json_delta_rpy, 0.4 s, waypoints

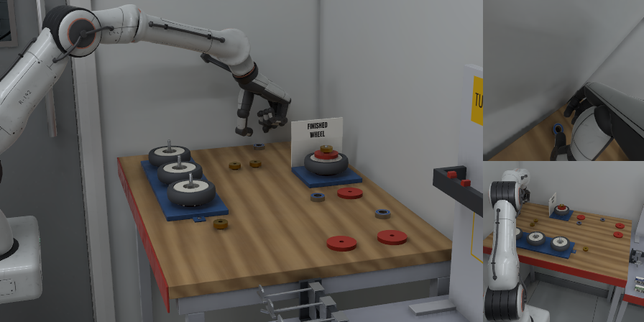R 768 334 38, -7 9 -99, 90 44 -3, 22, tips 24 36 155, 24 97 156, 9 61 106, -14 57 94, -30 56 84. Base. Camera 220 -1579 590, 24 92 -30, 97 -26 -2

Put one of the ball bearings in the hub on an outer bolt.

{"arm": {"position": {"x": 4.1, "y": 1.4, "z": -1.1}, "rotation": {"roll": 0.5, "pitch": -0.8, "yaw": -0.3}, "thumb": {"thumb_x": -0.1, "thumb_y": 0.4, "thumb_z": -0.2}, "index": {"index_x": 0.0, "index_y": 0.7, "index_z": -0.4}, "middle": {"middle_x": 0.0, "middle_y": 0.0, "middle_z": -0.7}, "ring": {"ring_x": -0.1, "ring_y": 0.0, "ring_z": 0.2}, "little": {"little_x": 0.4, "little_y": 0.1, "little_z": -0.5}}}
